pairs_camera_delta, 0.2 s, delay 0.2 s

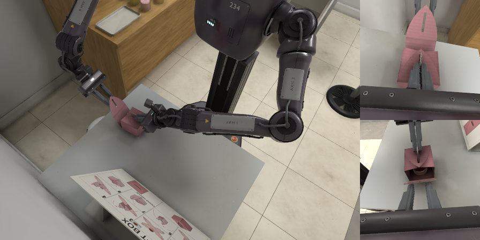R -290 -82 1011, 63 68 38, -50 72 -48, 22. L -169 -9 999, -73 -2 69, 48 -73 48, 2. Base. Camera 938, 6 -52 -85

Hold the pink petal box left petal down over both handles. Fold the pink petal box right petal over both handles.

R: position x=+62 y=+25 z=-29 rotation rx=+0.0 ry=+0.1 rz=-0.2 | L: position x=+0 y=+0 z=+1 rotation rx=-0.2 ry=+0.1 rz=-0.1 grip=-2 | base forward=+0 left=+0 turn_left=+0.0
